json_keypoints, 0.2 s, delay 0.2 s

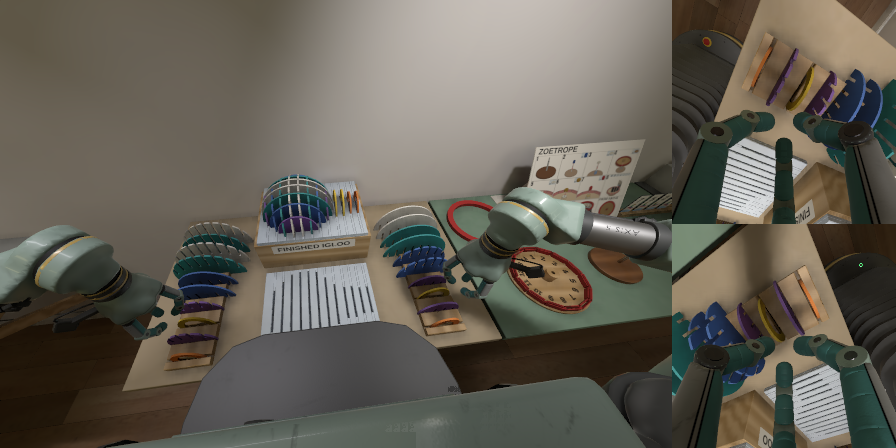R 322 -349 174, 0 1 -100, -50 87 1, 22, tips 0 -19 146, 16 10 146, -16 10 146. L 321 340 178, 0 1 -100, 50 87 0, 22, tips 0 19 146, 16 -10 146, -16 -10 146. Base. Camera 110 -20 683, 65 -7 -76, -11 -99 -1
{"right": {"points": [322.4, -350.4, 294.4, 332.8, -367.6, 174.3, 311.9, -331.3, 174.6], "thumb": [0.0, -18.8, 146.1], "index": [16.3, 9.8, 146.4], "middle": [-16.3, 9.8, 146.4]}, "left": {"points": [321.1, 339.4, 298.2, 331.7, 358.2, 178.3, 310.6, 321.9, 178.1], "thumb": [0.0, 19.1, 146.5], "index": [16.4, -9.6, 146.4], "middle": [-16.4, -9.5, 146.4]}, "base": [0.0, 0.0, 0.000]}

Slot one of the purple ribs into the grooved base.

{"right": {"points": [317.5, -342.5, 298.5, 328.3, -361.0, 178.5, 307.3, -324.5, 178.4], "index": [16.0, 9.8, 147.0], "middle": [-16.0, 9.9, 147.0]}, "left": {"points": [316.1, 347.4, 297.0, 327.3, 365.3, 177.0, 306.3, 329.0, 177.0], "thumb": [0.0, 19.0, 146.5], "index": [16.8, -9.1, 146.1], "middle": [-16.8, -9.1, 146.2]}, "base": [-1.3, 1.9, 0.000]}
